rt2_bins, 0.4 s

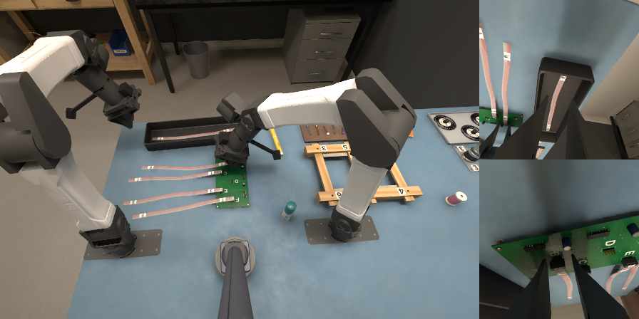R 287 -11 22, -2 49 -87, -100 0 2, 30. L 397 306 118, 6 -36 -93, 100 7 3, 27. Camera -91 -5 632, 54 -4 -84, -7 -100 0

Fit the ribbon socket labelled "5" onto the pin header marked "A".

0 131 131 129 131 124 130 152 128 128 128 128 128 128 164
